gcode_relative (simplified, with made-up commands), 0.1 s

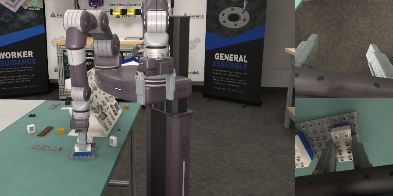R 273 -12 804, 0 0 -100, 50 87 0, 30. L 219 419 1089, 1 0 -100, -100 2 -1, 94. Base. Camera 841 1290 1360, -54 -80 -25, -83 56 0

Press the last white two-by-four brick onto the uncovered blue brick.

T1 G91 G1 X0.0 Y0.0 Z0.0 A0.0 B-0.2 C0.0 S48.5
